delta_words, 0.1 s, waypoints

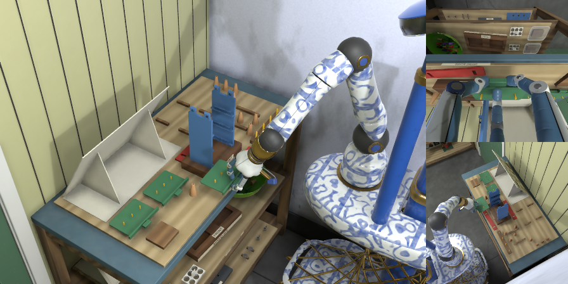R 75 1195 1161, -38 89 24, -85 -23 -48, 22, tips 0 -22 146, 22 13 146, -8 5 146. Base. Camera 1290, 0 67 75, 100 0 0

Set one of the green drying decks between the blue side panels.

R right 17 down 6 away 26 tipright 1 close 14t500510496i488492495m512492492 B500500500
